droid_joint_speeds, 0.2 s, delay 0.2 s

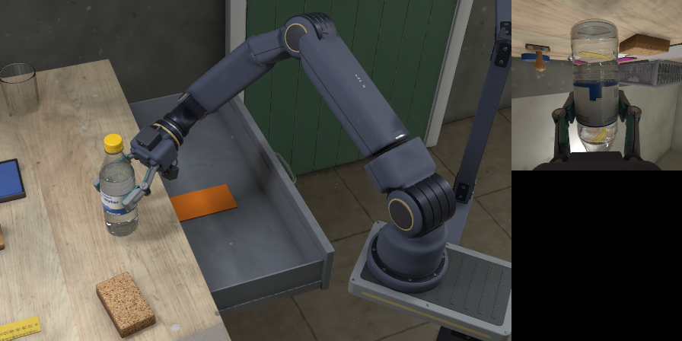R joints 31 57 22 88 63 64 41, 626 74 1005, 24 92 -31, -97 24 -4, 60. Camera 42 860 1931, 28 -69 -67, -92 -40 3

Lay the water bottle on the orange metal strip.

[0.10, 0.00, -0.07, -0.31, -0.52, 0.26, -0.71, 0.47]
